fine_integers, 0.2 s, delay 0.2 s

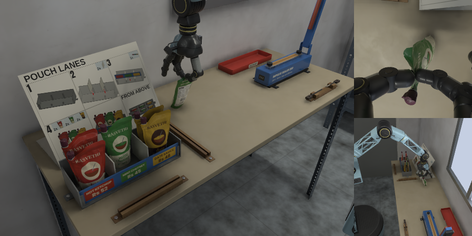R 798 -165 141, 2 -1 -100, 98 -19 2, 0, tips 0 -10 154, 30 95 176, 0 13 163, -30 97 176. Base. Camera 197 632 642, 52 -64 -56, -78 -63 0
79842,-16532,14150,24040,19844,141,0,0,-969,15366,3034,9527,17586,0,1275,16288,-3034,9691,17558,0,0,0

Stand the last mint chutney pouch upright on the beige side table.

84562,-17299,16614,24803,20467,-1154,0,0,-548,15331,3034,9496,17599,0,-279,15134,-3034,9459,17622,-1,0,-2
